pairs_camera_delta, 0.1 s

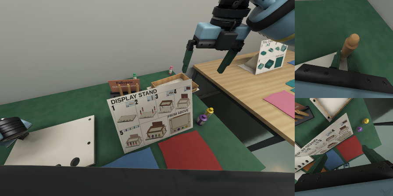R 185 -97 328, 0 67 74, 100 2 -1, 110. L -675 196 509, -69 37 62, 20 -73 66, 21. Base. Camera 1371, 0 -67 -74

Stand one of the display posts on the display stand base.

R: position x=+0 y=+0 z=+0 | L: position x=+0 y=+2 z=+2 grip=-20 | base forward=+0 left=+0 turn_left=+0.0
